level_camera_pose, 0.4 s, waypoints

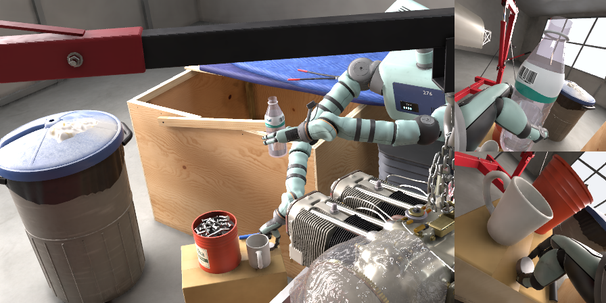R -10 1292 1617, 0 100 0, -99 0 11, 16, tips 12 19 104, 12 58 105, 5 37 53. L 44 860 1634, -41 44 80, 89 0 46, 50, tips 12 -8 106, 17 -73 107, 3 -69 106. Camera 1873, -6 48 87, 99 13 0
R497823654500600500401500511016t500500500i500500500m500500500 L511715659459544580589500546050t500500500i500500500m500500500

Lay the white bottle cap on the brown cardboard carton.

R497823654499600499401499510001t502512497i502488497 L511715659459544580589500546035t502481499i500508500m500512497
